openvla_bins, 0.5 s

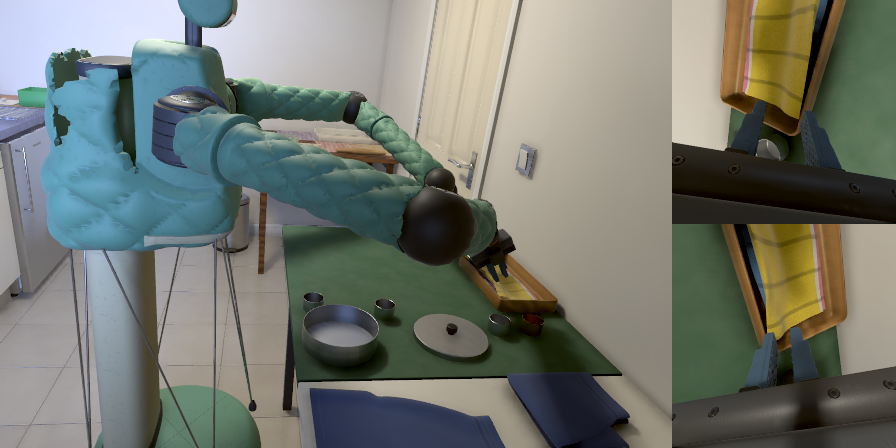R 436 135 1282, 44 73 52, 88 -48 -6, 15. L 406 53 1481, 47 84 26, -88 47 6, 38. Base. Camera 646, 9 -93 -36

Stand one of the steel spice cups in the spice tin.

124 103 117 122 112 169 117 123 103 117 122 111 167 117 128 128 128
